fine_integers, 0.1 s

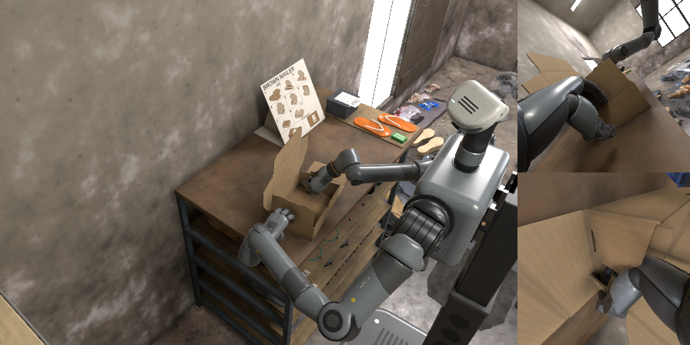R 568 -117 20, 83 -21 -52, -7 89 -46, 2, tips 16 28 110, 24 47 103, 6 45 64, -14 43 56. L 482 159 68, 7 -61 -79, -9 79 -61, 46, tips 17 -15 124, 26 -78 125, 6 -77 125, -15 -79 121. Base. Camera -35 1011 1249, 44 -59 -68, -80 -59 0
56772,-11688,1975,-3486,21309,-4773,156,1615,2769,10998,2402,4658,10336,560,4492,6361,-1358,4305,5621,48188,15870,6824,-1606,29371,-9983,4608,1679,-1503,12383,2641,-7834,12467,560,-7687,12453,-1543,-7873,12109,0,0,0

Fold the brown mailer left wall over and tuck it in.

56875,-12108,437,-3570,20726,-4854,0,1948,4960,9772,2291,3691,9894,560,4526,6391,-1349,4303,5629,48781,15140,9268,-1617,29634,-9240,4752,1689,-1490,12384,2624,-7854,12468,560,-8007,12458,-1573,-7905,12104,0,0,0
